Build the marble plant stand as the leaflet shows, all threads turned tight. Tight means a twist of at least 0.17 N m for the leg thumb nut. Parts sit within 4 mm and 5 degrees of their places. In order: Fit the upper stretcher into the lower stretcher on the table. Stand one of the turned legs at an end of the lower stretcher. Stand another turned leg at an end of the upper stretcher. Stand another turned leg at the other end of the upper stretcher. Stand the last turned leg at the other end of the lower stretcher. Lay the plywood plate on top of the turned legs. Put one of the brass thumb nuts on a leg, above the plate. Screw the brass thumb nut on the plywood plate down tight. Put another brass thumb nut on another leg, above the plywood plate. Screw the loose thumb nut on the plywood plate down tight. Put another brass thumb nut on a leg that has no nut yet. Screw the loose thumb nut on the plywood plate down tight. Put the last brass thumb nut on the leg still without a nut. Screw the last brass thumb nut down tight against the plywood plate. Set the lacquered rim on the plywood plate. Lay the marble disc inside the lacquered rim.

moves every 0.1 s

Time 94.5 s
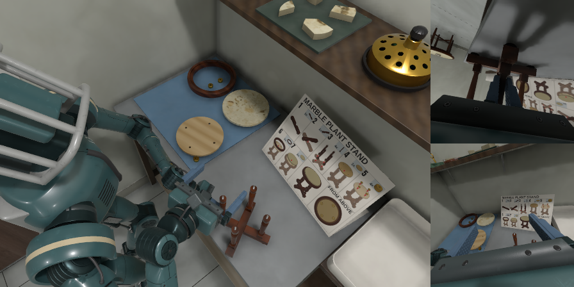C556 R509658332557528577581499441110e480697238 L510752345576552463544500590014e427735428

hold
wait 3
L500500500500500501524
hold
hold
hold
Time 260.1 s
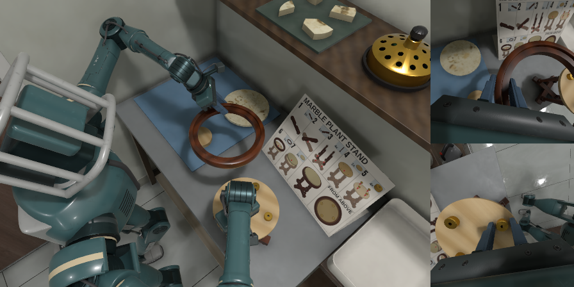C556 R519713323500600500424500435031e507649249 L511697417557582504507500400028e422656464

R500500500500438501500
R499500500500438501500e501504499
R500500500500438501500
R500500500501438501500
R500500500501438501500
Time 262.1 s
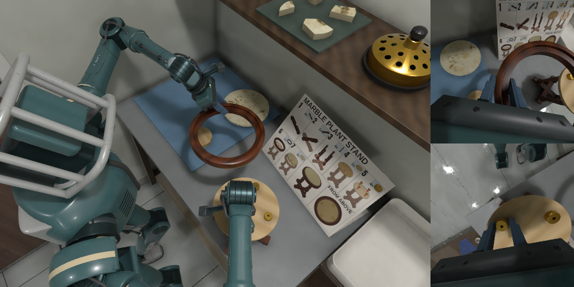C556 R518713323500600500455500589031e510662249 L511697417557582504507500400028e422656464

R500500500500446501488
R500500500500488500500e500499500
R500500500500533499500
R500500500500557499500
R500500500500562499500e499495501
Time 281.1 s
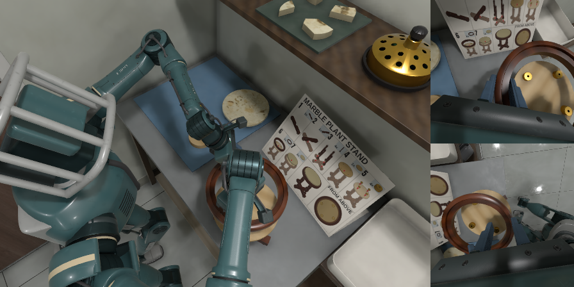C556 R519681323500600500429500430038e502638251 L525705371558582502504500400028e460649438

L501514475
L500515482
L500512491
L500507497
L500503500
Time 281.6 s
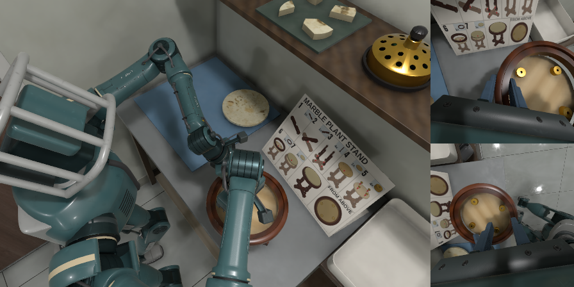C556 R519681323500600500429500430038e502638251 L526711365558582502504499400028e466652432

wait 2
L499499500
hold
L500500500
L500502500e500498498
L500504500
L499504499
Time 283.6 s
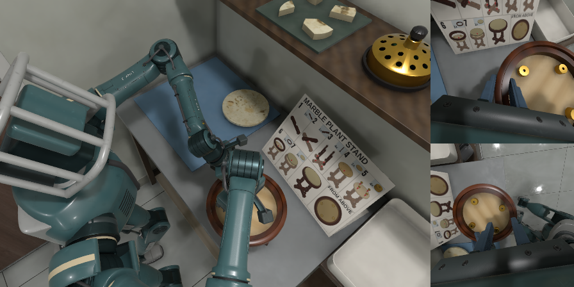C556 R518681323500600500429500430038e503638251 L526715365557582502504500400028e466653432

hold
L500500500499499500500
hold
hold
hold
L500498500
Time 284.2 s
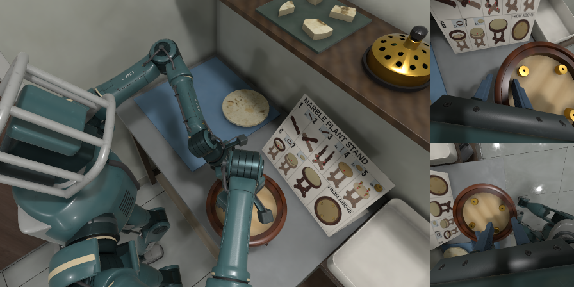C556 R518681323500600500429500430038e503638251 L526715365557582502504499400042e466653432

L500495500
L500485500
L501475501500500500460
L510472506499499500460
L520476513497498499461
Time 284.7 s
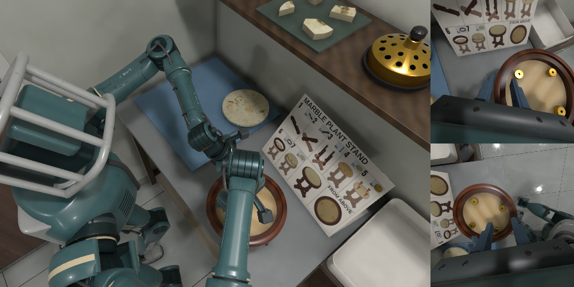C556 R518681323500600500429500430038e502638251 L527706366557582502505499400030e465649432

L534491523497496498500
L545506532498495497500
L549519538501494495500e504517503
L548525541503492493500e505518501
L545529541504492492500e507520498
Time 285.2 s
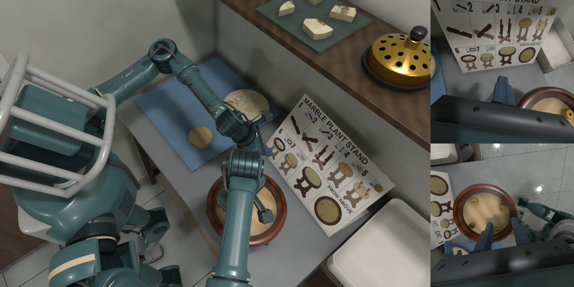C556 R518681323500600500429500430038e503638251 L549710382562578507514497401000e465655435

L541529539504492492500e508521496
L531524530504494493500
L520517520503495495500
L510509510
hold
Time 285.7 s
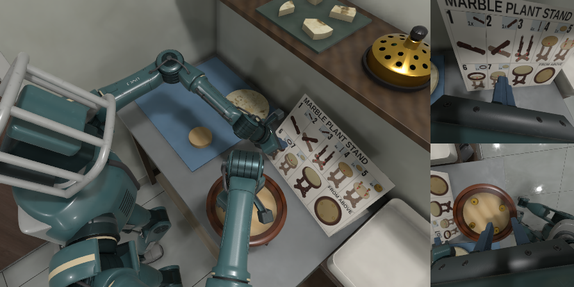C556 R519681323500600500429500430038e502638251 L563720396568571517524500403000e469663433

hold
hold
L500500500
hold
B500503507
B501507522
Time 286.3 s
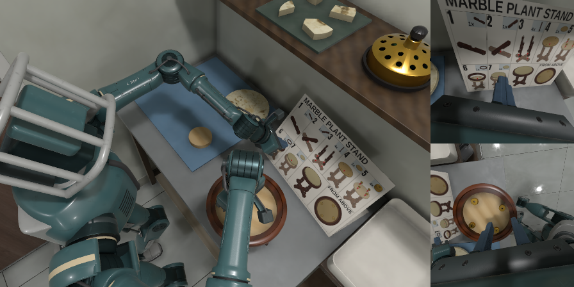C556 R519681323500600500429500430038e503638252 L562720397568571518524500403000e468663433

B502513539
B502518553
B502523563
B502525570
B502525572
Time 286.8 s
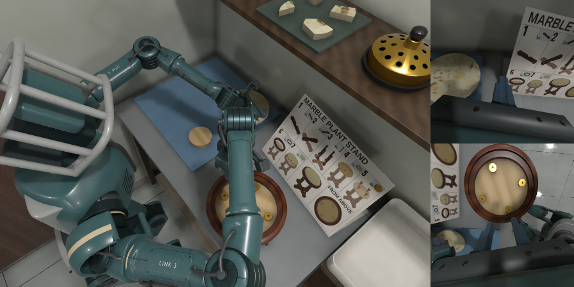C556 R516681350500600500442500419038e514638281 L547720429564571529540500409000e445663452

B502523569
B501521562
B501518552
B501513537
B501507520
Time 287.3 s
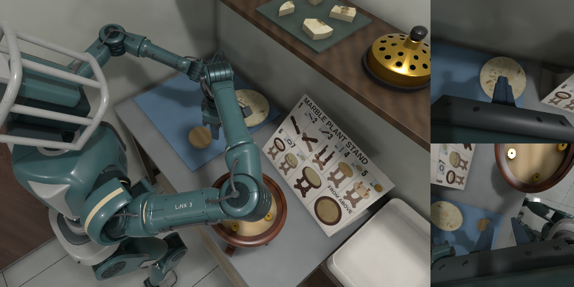C556 R505681386500600499462500407038e520638313 L517720470556571542561500420000e416663466

hold
hold
hold
hold
hold
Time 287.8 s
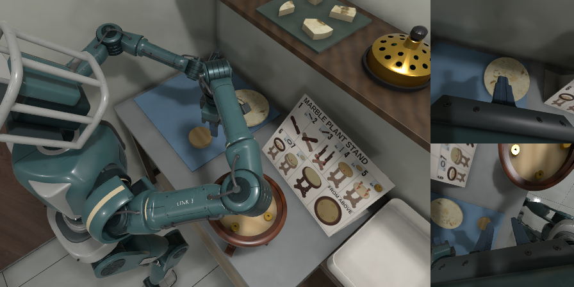C556 R505681387500600500463500407038e520638315 L516720471555571543561500421000e414663467

hold
hold
R505506506499500499462 L499505507502498500500
R511513515497500499500 L499512517505496501500
R520524527495500498500 L498525532507494501500
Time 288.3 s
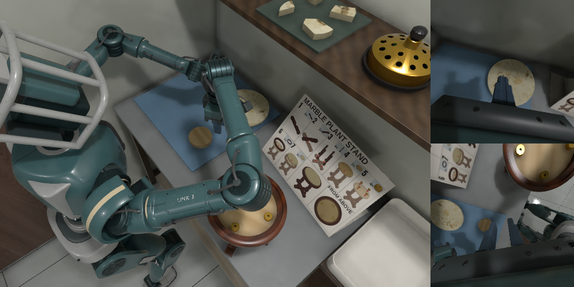C556 R508685391501600497463498407020e520639318 L515723476553569549564504424000e415665467

R527532537494499497500 L497533544507494501500
R531536543494499497500 L495539545502498500500
R532538546494498496500 L496540540497503499500
R533538546496494494500 L496539529494505498500
R534540547499489492500 L497535517494505498500
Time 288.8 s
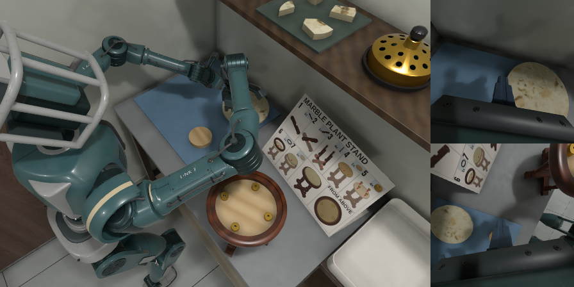C556 R523701411508599488467491406000e519646343 L514742495554569548564503423000e414677468

R537543547502480487500 L498525507496503499500
R539546547505472483500 L500514502
R540547544508465478500e497520517 L500506499
R538545541510461476500 L500501499
R536545538510458473500
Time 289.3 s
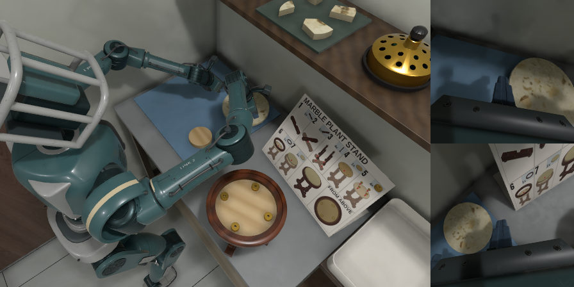C556 R543725434541591508515502401000e516658357 L513749496556571544562500422000e413681468

R534546536510459473500
R525543528509467478500
R516537519507477485500
R508527510504487492500
R503516504
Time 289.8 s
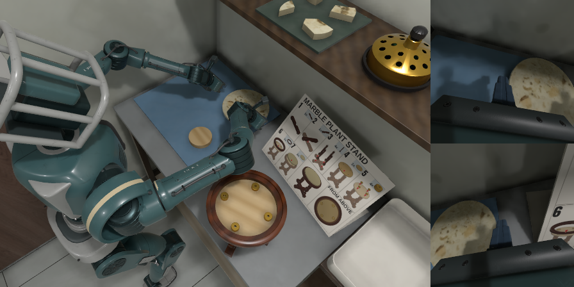C556 R555745447555571544562500422000e517672357 L513749496555571544562500422000e413681468

R500507501
hold
hold
R500500499
hold
hold
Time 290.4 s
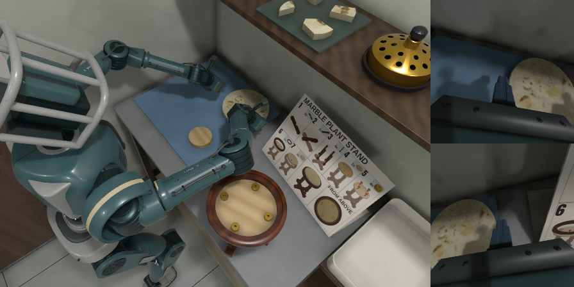C556 R555747447555571544562500422000e517673357 L513749496555571544562500422000e413681468

hold
R501502504 L503503499
R501505509 L508506498
R500510516 L514510495
R500512519 L518513493
R500512518 L517514494
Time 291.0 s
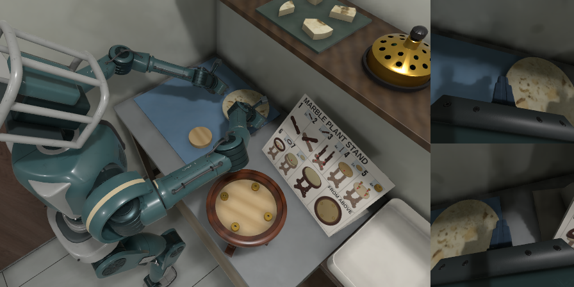C556 R555750453555571544562500422000e514678363 L518753494556571544562500422000e419685464

R500511514 L512512496
R500509507 L506508498
R500506502 L502507500
R500504500 L500505500
R500503500 L500503500
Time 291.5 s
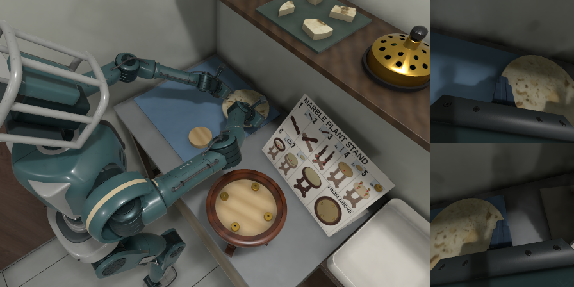C556 R555754456556571544562500422000e510682367 L522757493556570544562500422000e423688460

hold
hold
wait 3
R501500499 L499500501
R502498498 L498498502
R505497493 L495497506
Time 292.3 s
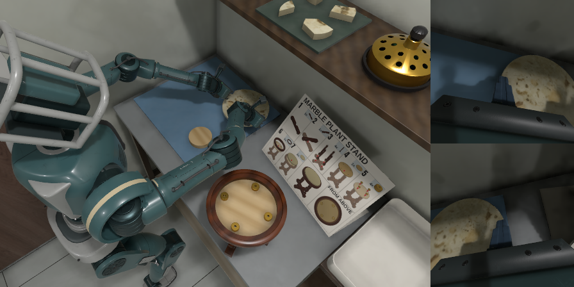C556 R555754456556571544562500422000e511682366 L522757494556570544562500422000e422688460

R507497489 L492497510
R507501488 L492501510
R505506492 L494506507
R501508498 L498508501
R498507502e498508501 L501506498
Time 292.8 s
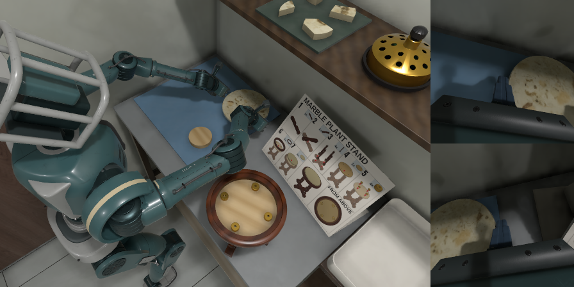C556 R558755452556571544562500422000e513682363 L518758497556571544562500422000e420689462

R495503505e498509502 L504503495
R495501506e497505504 L505502494e506498495
R496500506 L504501494
R495500507 L505501493
R494500507 L506501492
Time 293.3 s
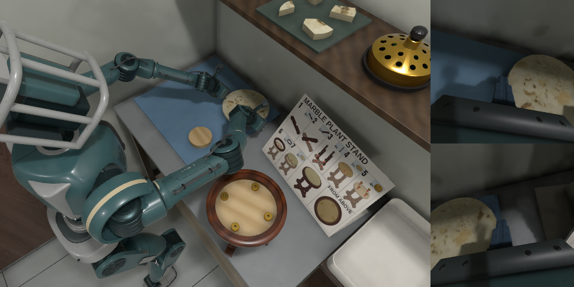C556 R557756453557571542561499421000e512684364 L519759496555570545563501423000e422688461

hold
hold
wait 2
R491500510 L508501489
R489500512 L511501486
R487500515 L513501483498503499500
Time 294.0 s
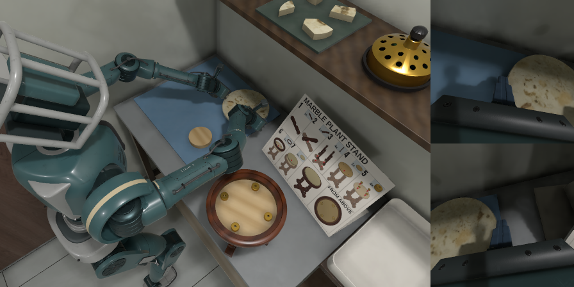C556 R557756453558571541560498420000e512684365 L519758496553570547564502423000e422689460

R484500517 L515501480
L514500479
R483498517 L514499479
R483496517 L514496478
R483493517 L514493478
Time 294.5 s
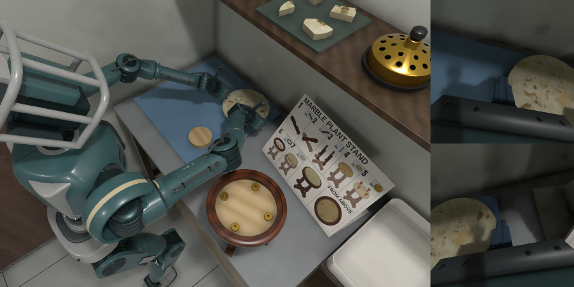C556 R557756453559571539559496419000e511684366 L519758496552571548565504424000e423688459

R483489516 L514489478
R483485516 L514485478
R482484516 L514485478
R482487516 L513488478
R483490517 L514491478
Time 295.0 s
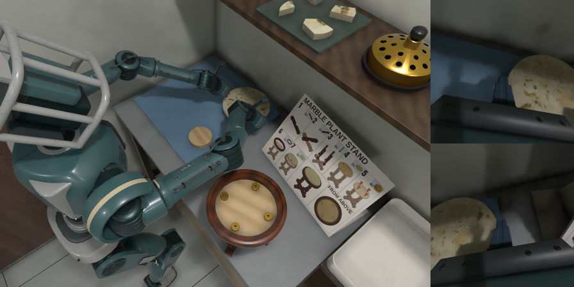C556 R557753453559571539559495419000e512682365 L520755497551571549565505425000e423686460

hold
hold
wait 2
R482491513 L513491474
R482486508 L512486470
R482477501 L512478463
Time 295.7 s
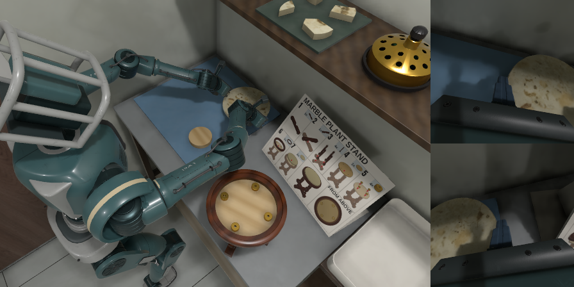C556 R557751452559571539559495419000e513680363 L519753495551571549566505425000e422685461

R482470494 L511471456
R482463487505495502500 L510464450
R482459483e516466467 L509460446
R482456480e513464466 L508457443
R482455479 L507456442496505496500
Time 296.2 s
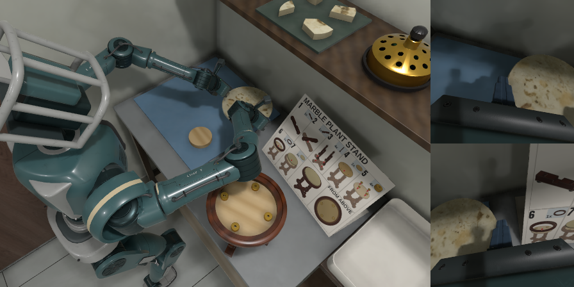C556 R556735437559571539559496419000e522666348 L518738481551571549566505425000e419674464

R482456479504494502500 L506456443
R483457480 L506457445e504474495
R484457480 L506458446497505496500
R485456479 L506457445
R485457479 L505458446
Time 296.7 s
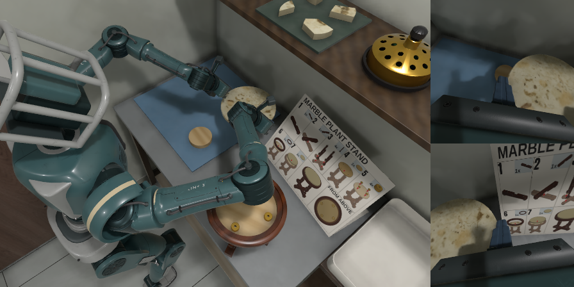C556 R555716419558571540560496420000e525654327 L516719462550571549567504426000e420662462

R484458480e496482462 L505459448497505496500
R485458479504494502500e494484462 L505459448
R486458478e493488460 L505458447497504496500
R486459478 L505459447
R486460479 L504461450
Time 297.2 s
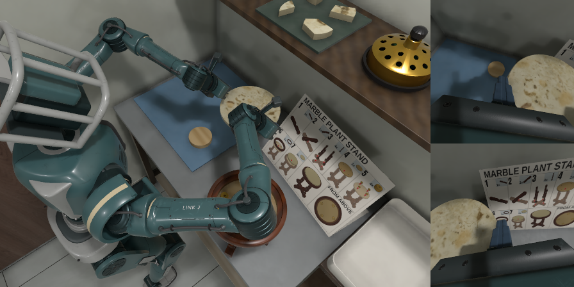C556 R554698402557571541561497421000e523647306 L515701445550571550568504427000e424651456

R486464483 L504465454
R487469487 L504470458497505497500
R488476494 L506477465e505487487
R488483500504495501500 L506484473497505496500
L506490480
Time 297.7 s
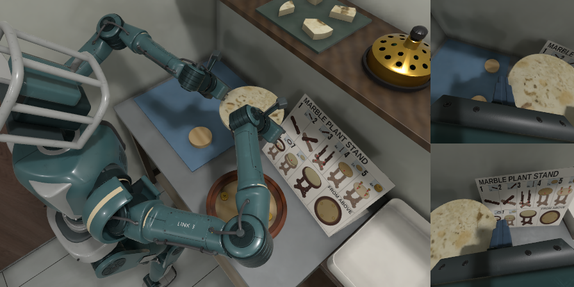C556 R553687391557571541561497421000e520648293 L514689433549571550568504427000e426644450

R488493510
hold
L507495483
B499500499
B493499490
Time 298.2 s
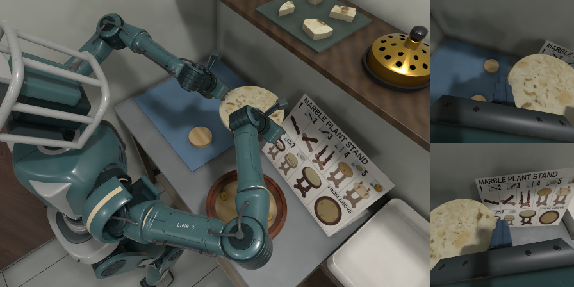C556 R553687390557571541561497421000e519648293 L514689433550571550568504427000e426644450

B482499475
R487493509504495501500 B470498457
L504493480 B460498443
B454499435
B451499432
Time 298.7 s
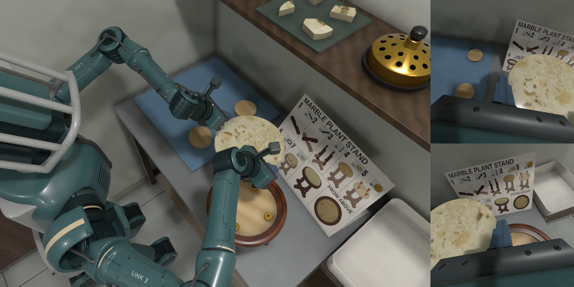C556 R544687349563571531546497411000e497648264 L513689398558571540553504416000e430644434

B454499436
B461499445
B472499459
B485499477
hold
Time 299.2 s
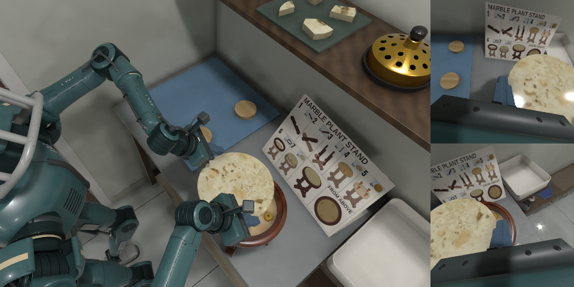C556 R530686317567571521532497405000e467648237 L507689370564571531540504408000e431644416

hold
hold
hold
hold
hold
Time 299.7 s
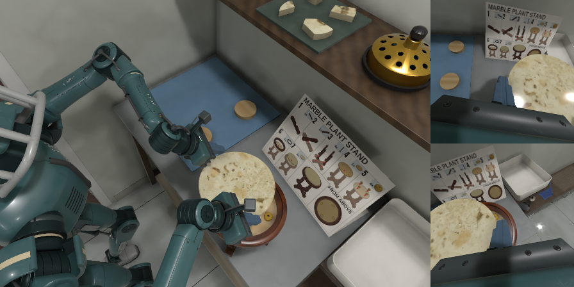C556 R531687318567571521533497406000e467648237 L508689371563571531540504408000e431644416

hold
R490495512504495500500 L497497480496504498500
R486497508504494500500 L493499475
R482501501504493500500 L487503468496503498500
R478506496504493500500 L483507463496502497500
R477511492504493500500 L481511460
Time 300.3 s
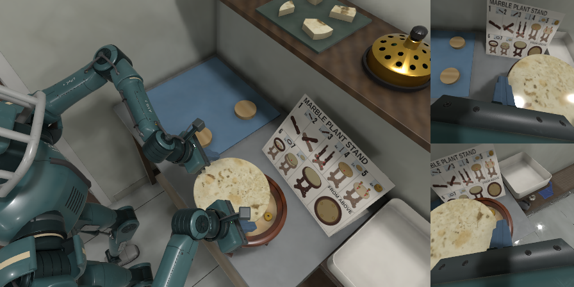C556 R528688314566571522535497406000e464652231 L504691367562571532542504410000e432644413

R478513493 L484514461496503498500
R481513497 L491514466496504498500
R486510502504496501500 L497511473
R490506508 L502506479496506497500
R493502512 L504501482
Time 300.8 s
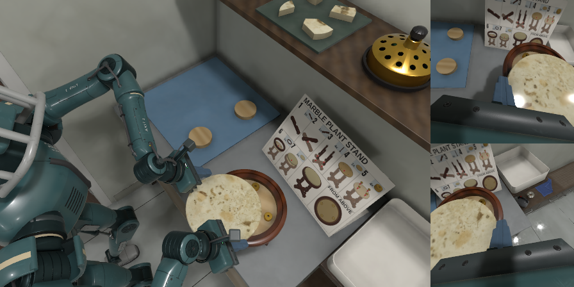C556 R523697306566571523536497407000e459660224 L498700358562571534544505410000e435647408

R493499514504496500500 L504498484
L503496484
hold
hold
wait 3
R496496517 L506495486
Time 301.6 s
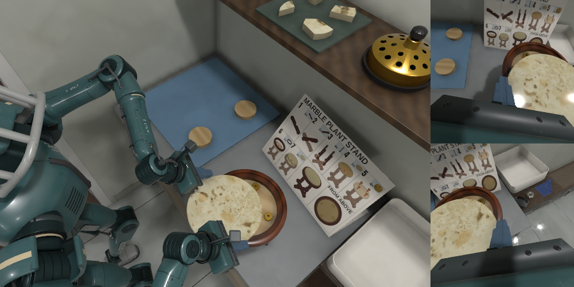C556 R524698306566571523536497407000e459660224 L499701358562571534543505410000e435647408

R501497519 L511496488
R508497522 L517497491
R513498525e513488515 L522497493
R515498526e514487517 L525497495
R516498527505496500500e514489517 L526498495496505496500
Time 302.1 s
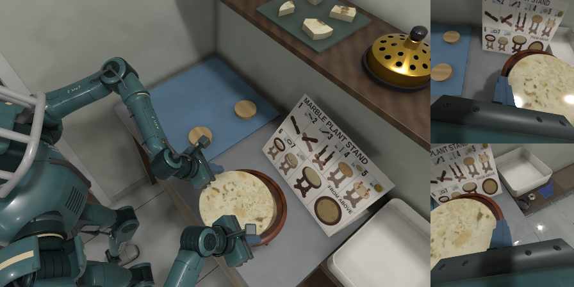C556 R533699310566571523536497407000e464657229 L508702363562571533543504410000e436650408

R513499526 L523500493497505496500
R510502524 L520503491
R503504521504495500500 L513505487
R497505518 L507506485
R493504517 L503505483
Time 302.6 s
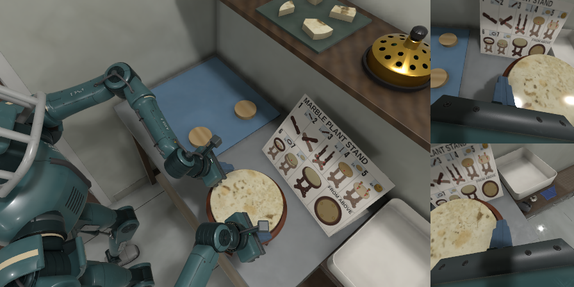C556 R540704313567571523536497407000e468656234 L515706365563570534543505410000e437653407

R492502516 L502504483
R492501516 L501502483
R491500516 L501502483
R491500516 L501501483
L501499484
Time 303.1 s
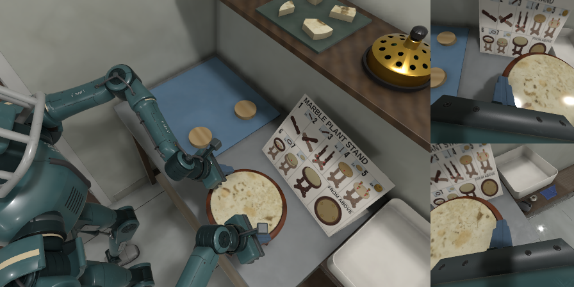C556 R540707313567570523536497407000e469657235 L515709365563570534543504410000e438655407

R492497516
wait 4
R494498513 L501500487
R496499509 L501500491
R498500506 L501500495
R499500502 L500500499
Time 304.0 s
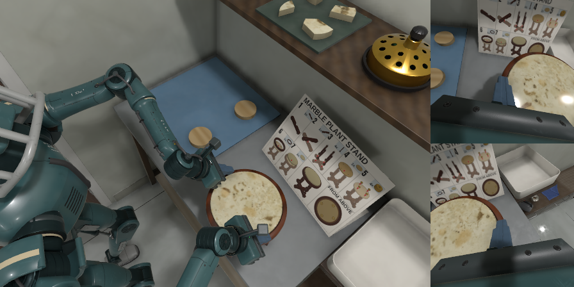C556 R540707313567570525537498407000e468658234 L515709365564570532542503409000e437655409

R500498500 L499499501
R500495497 L497495503e497495506
R498487493 L493487504e494487507
R493479489501500500540 L487479502500501500540e493485508
R482471485501500500540 L477470497500500500540e491481508
